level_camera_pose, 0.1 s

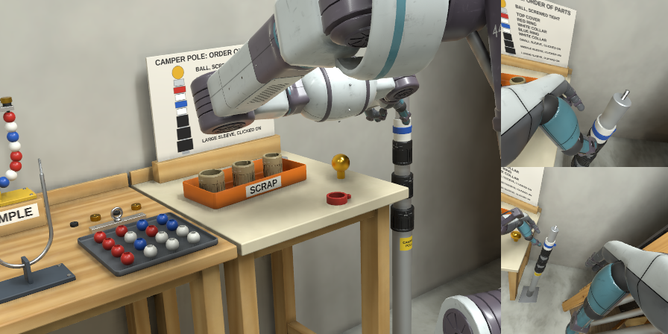R 626 201 1493, 0 100 0, -18 0 98, 119, tips 21 -14 152, 30 130 154, 6 130 155. L 354 384 1663, 47 70 53, 75 -1 -66, 41, tips 21 -16 153, 21 -100 155, 9 -54 92. Camera 1367, -2 29 96, 100 7 0
R656550623500600500482500598119t500500500i500500500m500500500 L588596666547570553575499434041t500500500i500500500m500500500

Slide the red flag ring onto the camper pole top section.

R657550623500600500482500598119 L580597658549571551573499432043t500502500i500499500
